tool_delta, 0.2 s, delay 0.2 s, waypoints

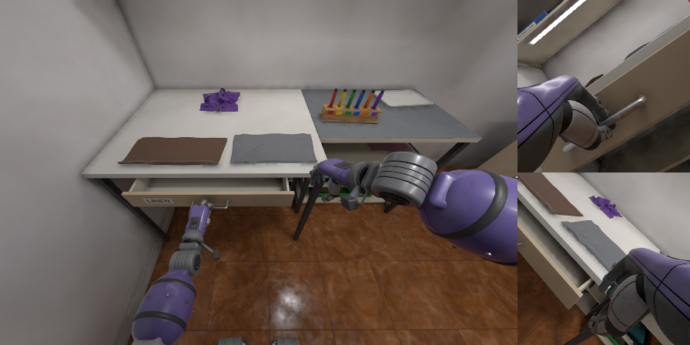R 174 399 285, -4 99 9, -34 -10 94, 40, tips 15 20 124, 21 74 125, 4 74 125, -12 75 122. L -197 612 344, 0 70 71, 0 71 -70, 0, tips 16 -45 122, 25 -53 125, 6 -50 124, -10 -43 56. Base. Head 0 49. Camera 1327, 0 75 66, 100 0 0

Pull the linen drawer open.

R502498499500500500499t500500500i500500500m500500500 L500519475501499500501t506463475i493524487m499518488r500500500 B500500500 E504500
